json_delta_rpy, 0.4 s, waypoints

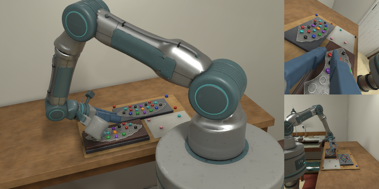R 374 317 72, 38 -78 -49, -86 -50 12, 15. Base. Camera -724 154 755, 88 5 -47, 1 -100 -8

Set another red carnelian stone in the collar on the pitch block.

{"arm": {"position": {"x": 145.6, "y": 18.1, "z": -1.3}, "rotation": {"roll": -0.6, "pitch": 1.5, "yaw": -0.1}, "grip": 0.20}}
